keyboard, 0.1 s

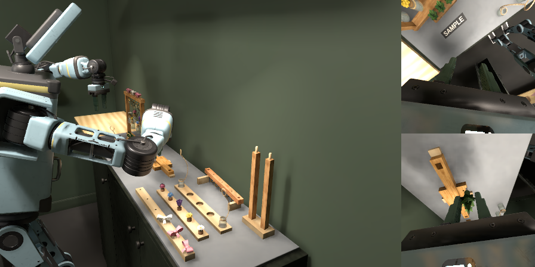R -195 495 1230, -18 94 30, -87 -1 -49, 29. L -514 367 1542, -1 100 -2, -35 -2 -94, 51. Base. Camera 602, 0 31 95, 100 -1 0

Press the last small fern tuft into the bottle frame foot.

R> a2 f6 w12 x28
